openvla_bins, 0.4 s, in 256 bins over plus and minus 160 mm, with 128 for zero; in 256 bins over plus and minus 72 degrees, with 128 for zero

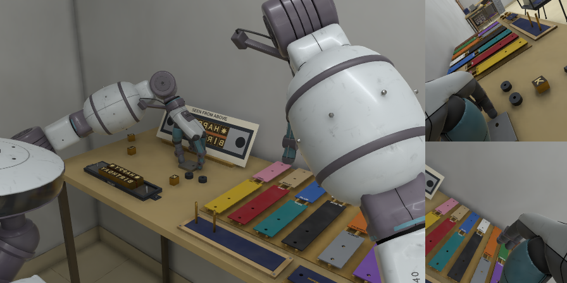R 173 1 724, -1 92 38, 64 -29 71, 119, tips 21 -14 152, 30 130 154, 6 130 155. L -69 62 1269, 1 92 38, -80 -22 56, 33, tips 21 -21 153, 22 -93 155, 8 -55 83. Base. Camera 562, 1 -92 -38

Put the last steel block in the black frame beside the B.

128 128 128 128 128 128 255 128 128 128 128 128 128 128 128 128 128 124 126 128 128 128 83 128 132 128 128 124 128 128 128 128 128 128 128
